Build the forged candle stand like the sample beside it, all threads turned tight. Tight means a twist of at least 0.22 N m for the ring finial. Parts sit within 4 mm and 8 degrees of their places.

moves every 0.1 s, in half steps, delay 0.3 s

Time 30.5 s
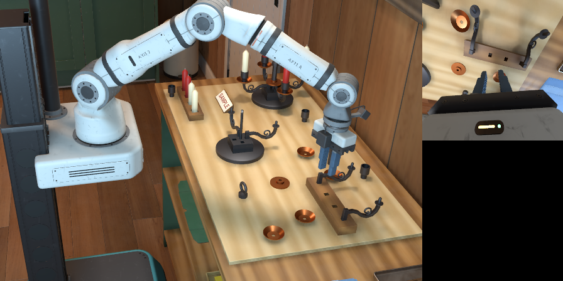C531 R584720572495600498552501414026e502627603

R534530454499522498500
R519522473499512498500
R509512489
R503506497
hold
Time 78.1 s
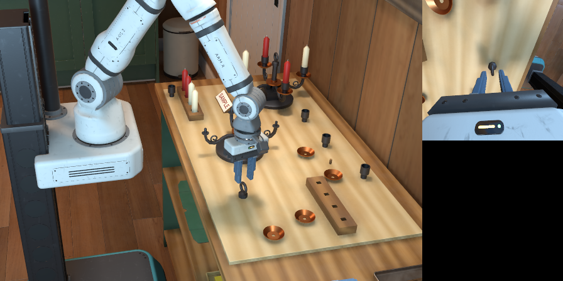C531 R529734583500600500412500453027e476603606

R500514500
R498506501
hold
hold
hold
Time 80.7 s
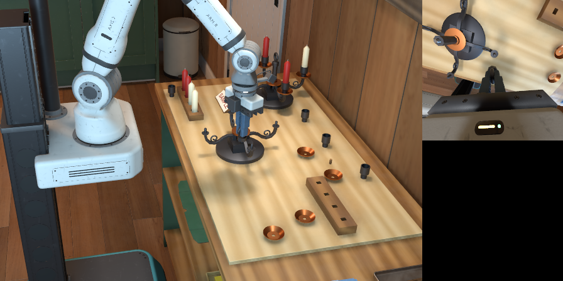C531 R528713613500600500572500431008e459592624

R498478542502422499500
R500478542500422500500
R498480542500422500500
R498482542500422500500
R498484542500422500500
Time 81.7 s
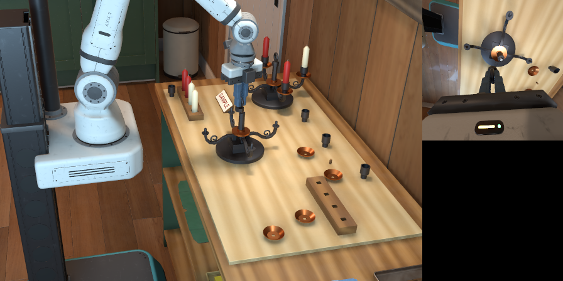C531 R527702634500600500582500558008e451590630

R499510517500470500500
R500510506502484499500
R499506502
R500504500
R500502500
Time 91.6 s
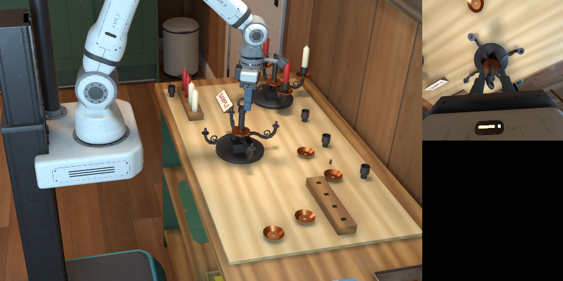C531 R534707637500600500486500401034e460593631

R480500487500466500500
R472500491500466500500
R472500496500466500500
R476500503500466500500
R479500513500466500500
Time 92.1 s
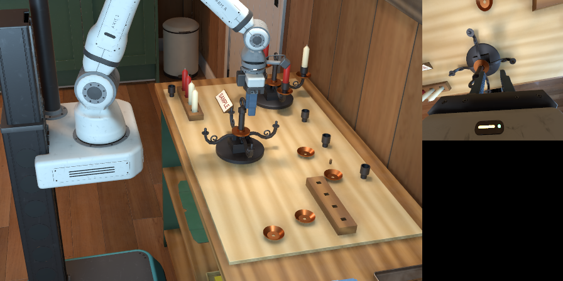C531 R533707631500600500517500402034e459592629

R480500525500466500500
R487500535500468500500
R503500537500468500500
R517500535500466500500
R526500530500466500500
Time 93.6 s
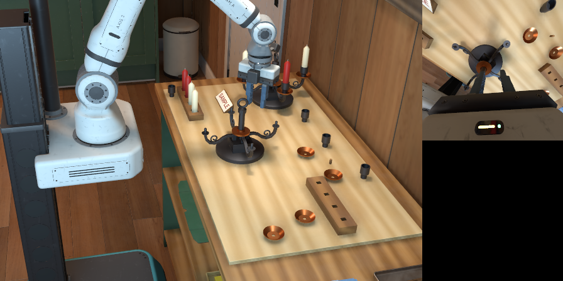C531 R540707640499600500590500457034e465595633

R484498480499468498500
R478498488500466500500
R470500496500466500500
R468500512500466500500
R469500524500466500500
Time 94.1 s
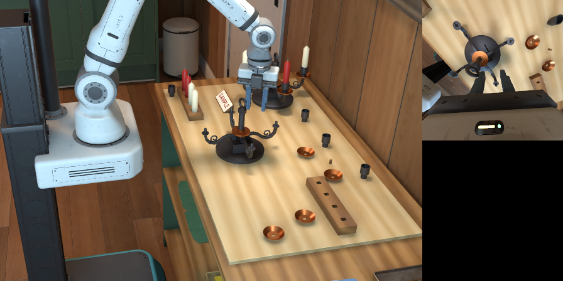C531 R538707635500600499599500483033e463594631

R480498531500466500500
R487500535500466500500
R492500538501468502500
R495500539501468502500
R506500536502466499500
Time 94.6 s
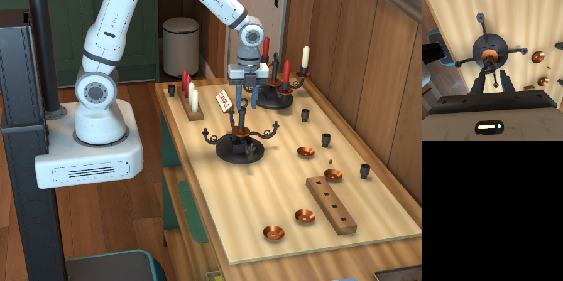C531 R531707638500600499599500515034e458592632

R517500530502466499500
R525500522500466500500
R531500514500466500500
R529500500502468499500
R521500487502468499500
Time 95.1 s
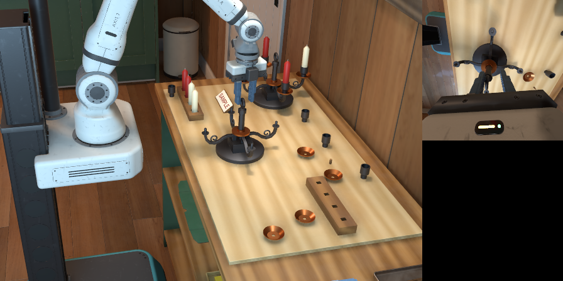C531 R532707648500600500588500548034e460593635

R520498482499466498500
R517500480500466500500
R506500477500466500500
R495500475500466500500
R481500472500466500500
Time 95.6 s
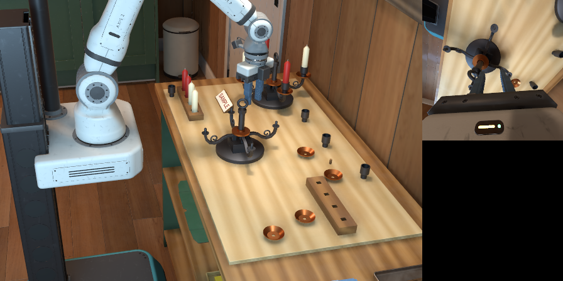C531 R538707647500600500569500573034e464594635

R474500476500466500500
R467500489500466500500
R463498503500468500500
R461498509500468500500
R462498511500466500500
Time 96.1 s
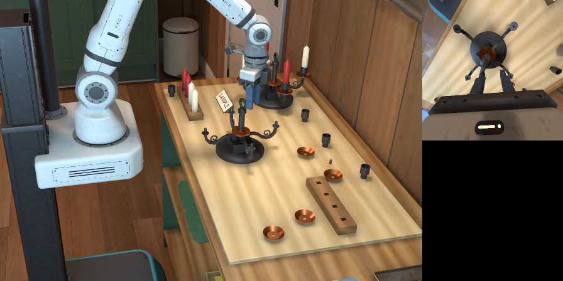C531 R535707641500600500542500591034e461593632

R467500510500472500500
R479500508500480500500
R504504499500488500500
R527510486
R529510485
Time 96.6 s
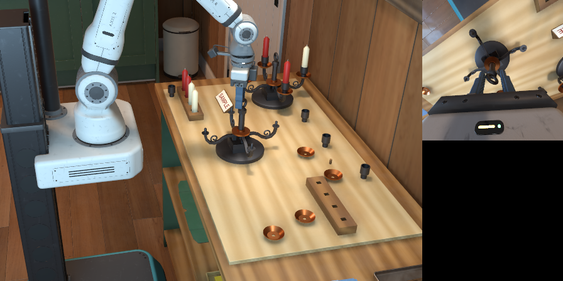C531 R527707642501600500517500599034e455591633

hold
hold
hold
hold
R500500500500500500466
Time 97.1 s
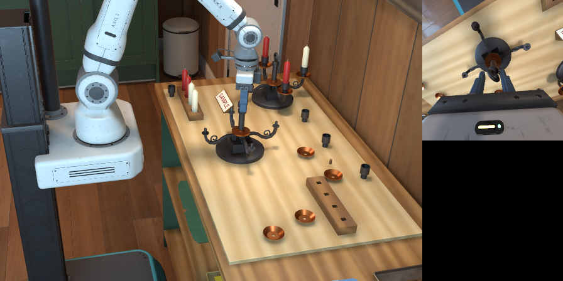C531 R530709641500600500512500599034e458592632

hold
hold
hold
hold
hold
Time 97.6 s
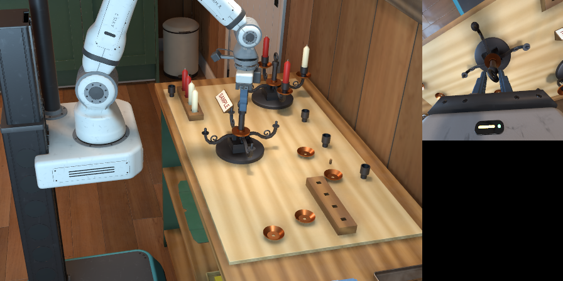C531 R530709641501600500512500599022e458592632

R496500495501508502500
R496500495501528502500
R496500495501548502500
R497500497501568502500
R497500497501572502500
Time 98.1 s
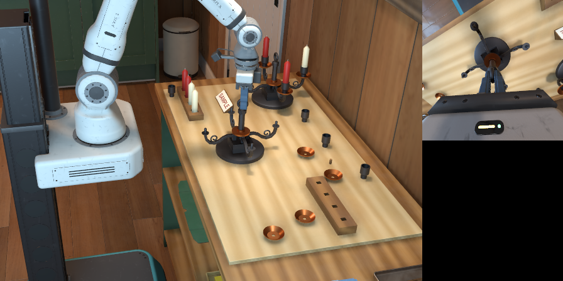C531 R530709641501600500514500599008e458592632

R497500497500558500500
R498500499500542500500
R499500498500536500500
R499500498501534502500
R500500500500534500500
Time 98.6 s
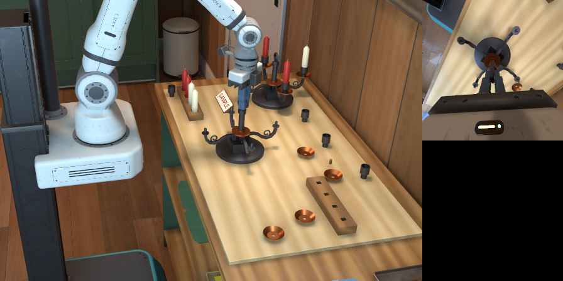C531 R530709641501600500562500579008e458592632

R500500500500536500500
R500500500500536500500
R500500500500532500500
R500500500500524500500
R501500502500516500500
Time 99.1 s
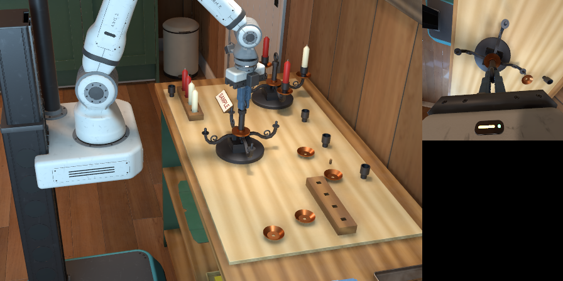C531 R530709640500600500583500556008e458592632

R501500502500514500500
R501500502500514500500
R502500501500514500500
R502500501500514500500
R502500501500514500500
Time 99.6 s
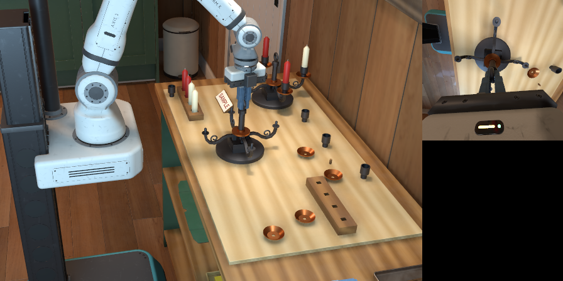C531 R530709640500600500592500539008e458592632

R502500501500514500500
R502500501500514500500
R502500501500514500500
R502500501500514500500
R502500501500514500500
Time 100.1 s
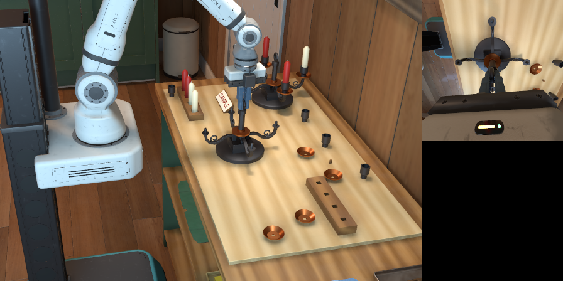C531 R530709640500600500595500530008e458592632

R502500501500514500500
R502500501500514500500
R502500501500514500500
R502500501500516500500
R502500501500516500500
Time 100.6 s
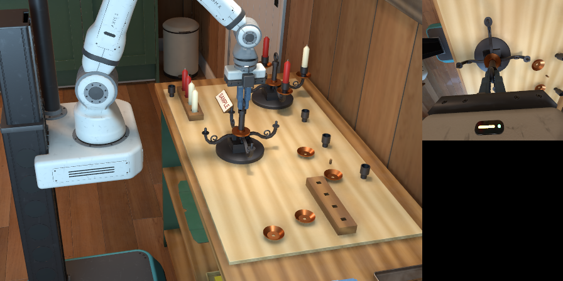C531 R530709640500600500598500521008e458592632

R502500501500514500500
R502500501500514500500
R502500501500516500500
R502500501500516500500
R500500500500498500500
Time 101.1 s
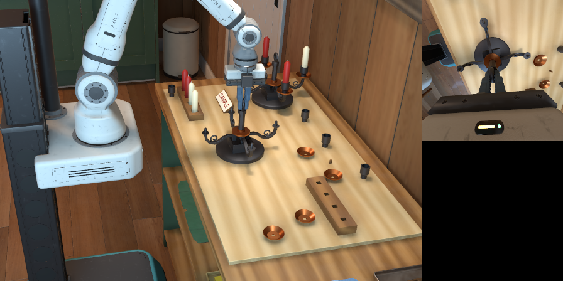C531 R530709640500600499599500511008e458592632

hold
R500500500500498500500
hold
hold
R500500500500502500510
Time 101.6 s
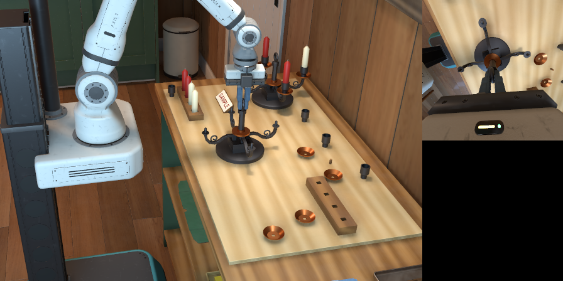C531 R530709640500600499600500509008e458592632

hold
hold
hold
R500496500
R500480500
R502462499
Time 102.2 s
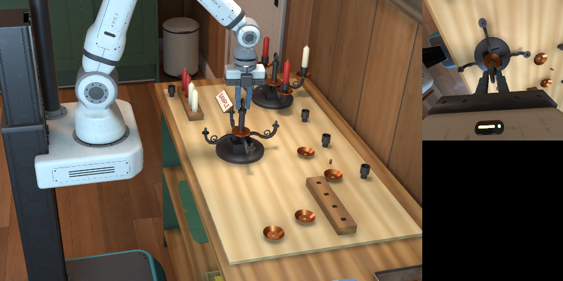C531 R530709640500600499600500509018e458592632

R501448498500502500500
R505448488500506500540
R517466466500516500540
R528490440501530502540
R542514417501542502540
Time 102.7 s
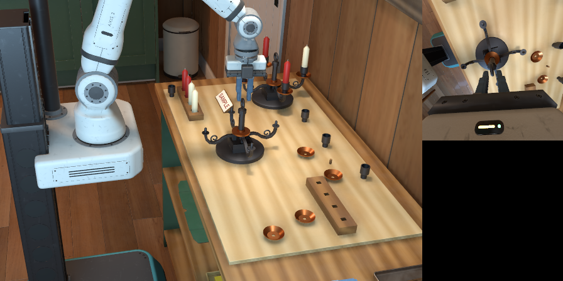C531 R530700640500600499600500507018e454590632

R548530402500550500540
R549540398500552500532
R548544396498552501500
R549548398498552499500
R549552398499550498500
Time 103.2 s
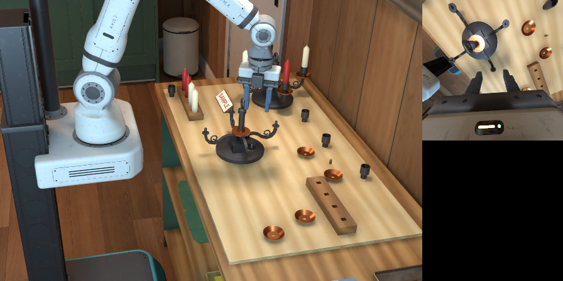C531 R540701620500600500596500474052e460592627

R547554398500550500500
R548556400498550501500
R548558402498550499500
R546560403499550498500
R546564403499548498500
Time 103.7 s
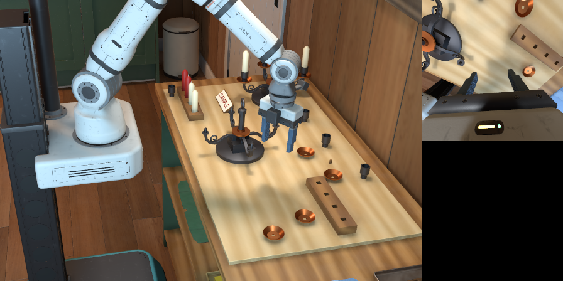C531 R554716590499600500571501429070e481605612

R546564407498546501500
R541562419498540501500
R533558434499534498500
R520546456499524498500
R512534476499512498500
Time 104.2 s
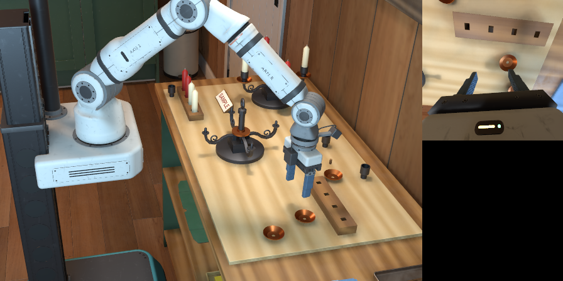C531 R565731568499600500538501407070e493619600

R505520490498504499500
R501510498
R500502500500500500500
R500500500
hold
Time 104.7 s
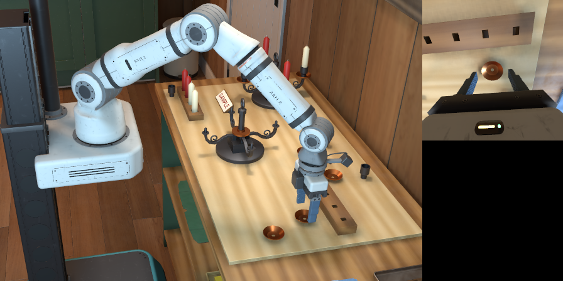C531 R569741559500600500523500403070e500630593

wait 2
R500500500
R500508500
R498518501
R498522501500498500500
R498522501500498500476
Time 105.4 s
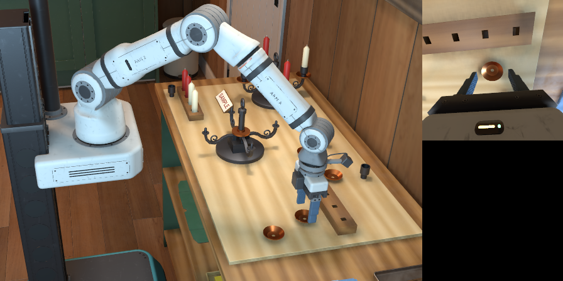C531 R569741559500600500523500403070e500630592

R498514501
hold
hold
hold
hold
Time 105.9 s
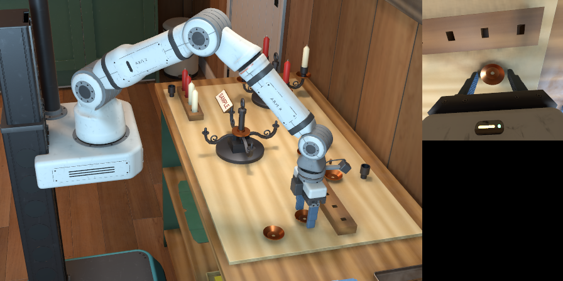C531 R569746559500600500524500403058e501633592

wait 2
R499482502
R495462510
R477448530
R459442552
R441442570
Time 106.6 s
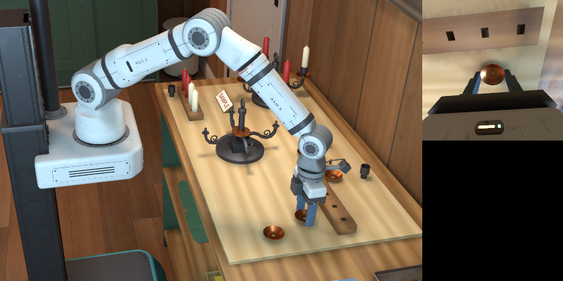C531 R569745559500600500524500403054e501632592

R433444583
R428450588
R427456591
R427460591
R425462593
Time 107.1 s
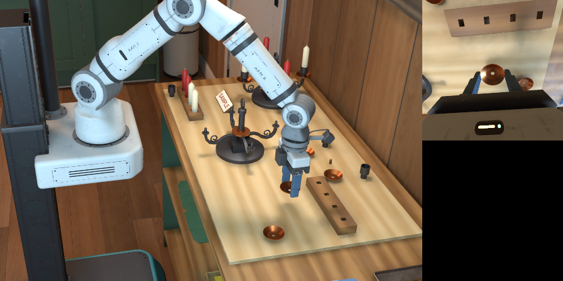C531 R557731574500600500524500403054e490614602

R425464593
R425468593
R425472593
R424474595
R424476595
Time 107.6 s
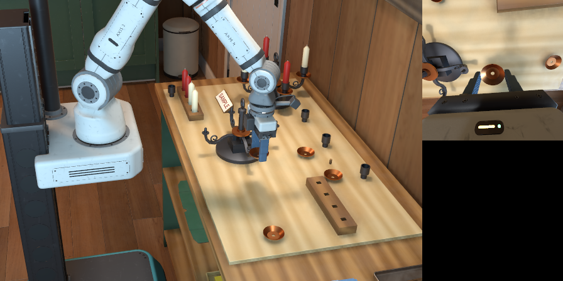C531 R535719601500600500524500403054e467596619

R425480593
R431486585
R441494574
R456506555
R473514535
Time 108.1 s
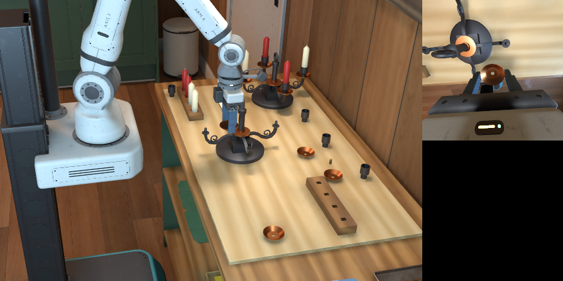C531 R517714623501600500524500403054e451590627

R490512515
R497506505
R501502502
R500502500
hold
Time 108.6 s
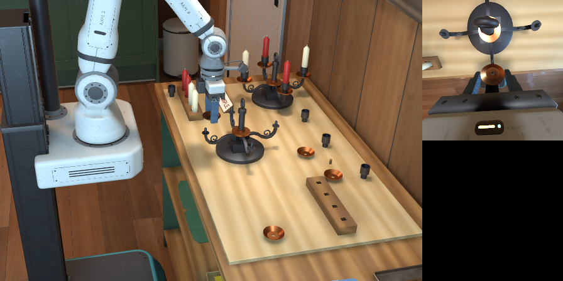C531 R507715636500600500524500403054e444588630

hold
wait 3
R500502500
R498506499
R493508498
R491508498498500501500
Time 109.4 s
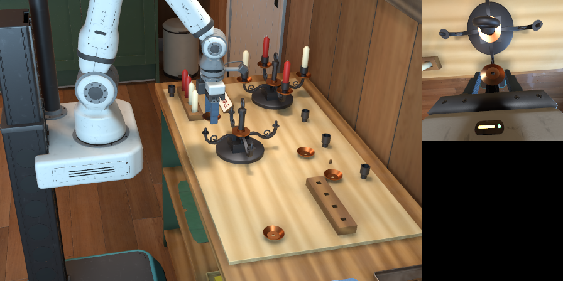C531 R507716636500600500524500403054e445588630

R494508500
R496510499
R493510498
R493508498
R493508498
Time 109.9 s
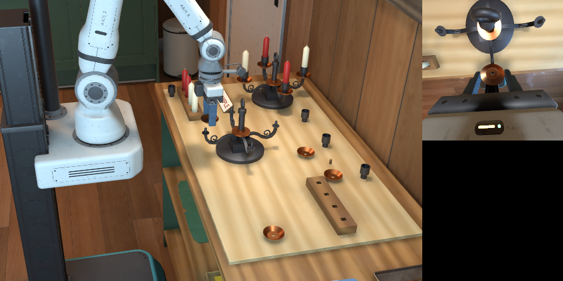C531 R505718636500600500524500403054e445588630

R493510498
R493510498
R494508500
R496506499
R498506499
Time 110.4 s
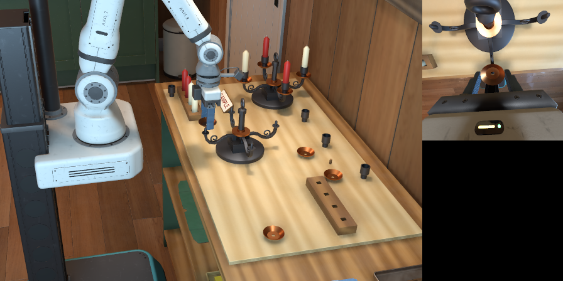C531 R503721635500600500524500403054e447589630

hold
R500504500
R500506500
R498510501
R498512501
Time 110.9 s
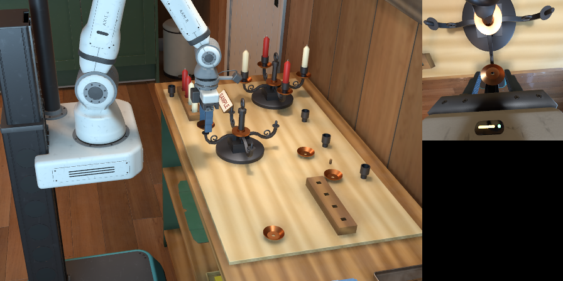C531 R503722635500600500524500403054e448589630

R500512500
R500510500
R500508500
R500506500
R500504500
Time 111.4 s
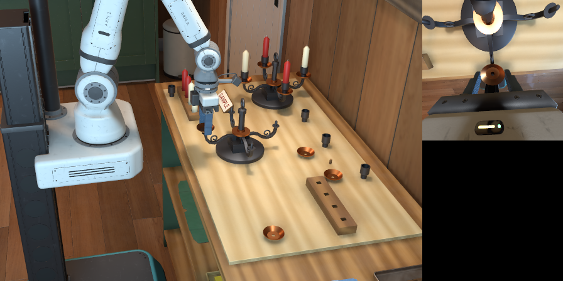C531 R503725635500600500524500403054e451590631

hold
R500500500
hold
hold
R500500500500500500510
hold
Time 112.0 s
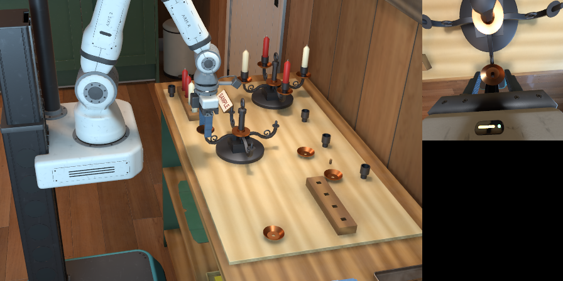C531 R503726635500600500524500403054e452590631

hold
hold
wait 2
R502490499
R501474498
R508466483500500500506
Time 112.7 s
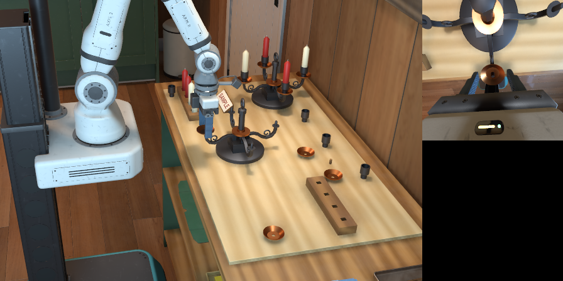C531 R503726635500600500524500403064e452590631

R520470456
R535484427
R547496405
R553504390
R555510384
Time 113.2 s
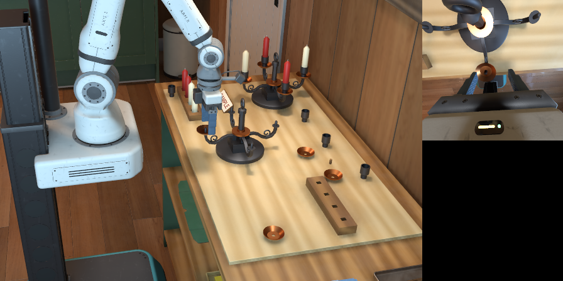C531 R506720628500600500524500403070e448589629

R555516384
R555520384
R555524384
R553526384
R554528386
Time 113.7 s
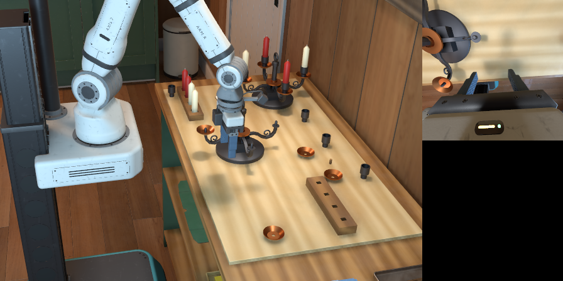C531 R521723596499600500524500403070e463595616

R556530385
R556532385
R554534386
R552536393
R546538403499500498500
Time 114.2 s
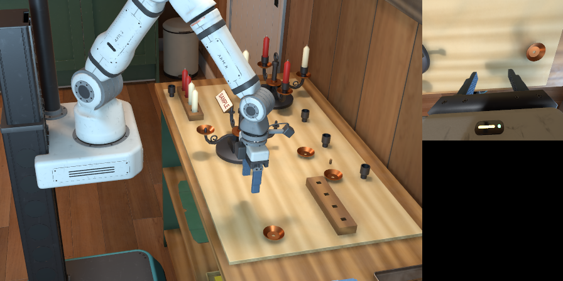C531 R534729568499600500524500403070e475604602

R537536422
R525532449
R513524473
R505514490
R501506498
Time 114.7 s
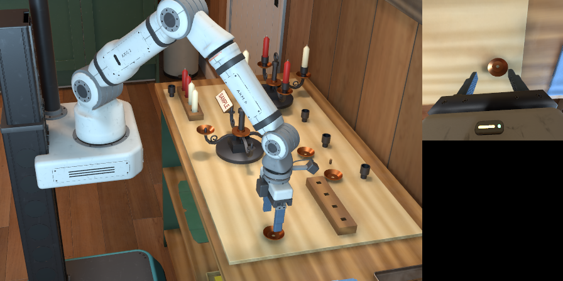C531 R546738544500600500524500403070e487620586

hold
hold
hold
hold
hold
R500510500
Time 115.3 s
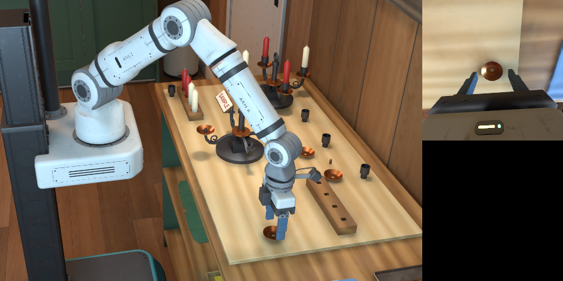C531 R547741541500600500524500403070e489623583

R498520501
R498524501
R498522501500500500477
R498514501
R500506500
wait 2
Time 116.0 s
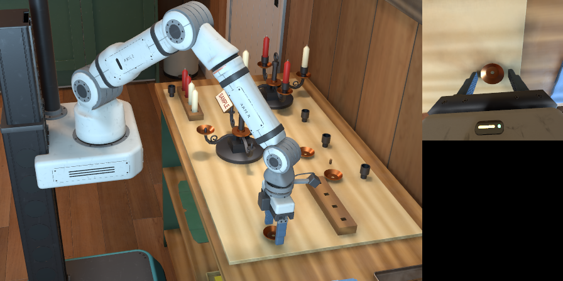C531 R547746542500600500524500403070e490626582

hold
R500500500500500500493
R500500500500500500504
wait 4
R499484504
R500466515
R497452540
R495448568
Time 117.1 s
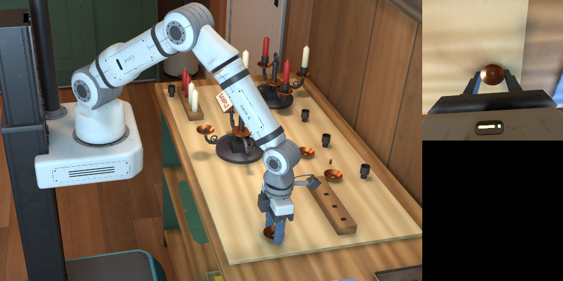C531 R546746542500600500524500403053e490625582

R492444592
R489444605
R490448614
R490450615
R491454617
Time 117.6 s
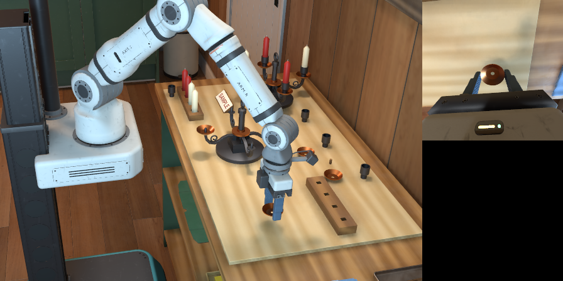C531 R545733558500600499524499403053e484612596

R491456617
R489458618
R488460616
R491466609
R493476596
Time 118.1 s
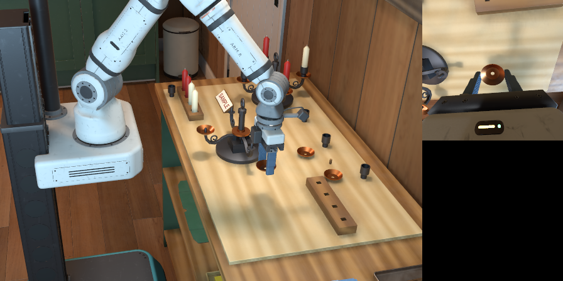C531 R543721589500600499524499403053e475601613

R496490570
R497500547
R499504523
R500504506
R500504500
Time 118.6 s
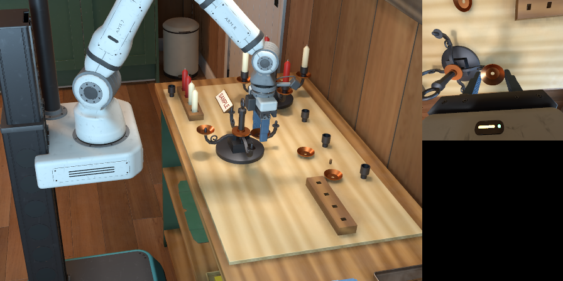C531 R540714612500600499524499403053e470597623

hold
hold
R500500500
hold
hold
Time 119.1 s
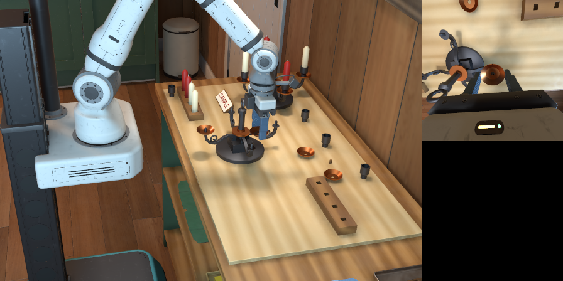C531 R540716615500600500524500403053e470597624

hold
R498502499
R496504499
R493508498
R493508498
R493508498
R493508498
R493508498
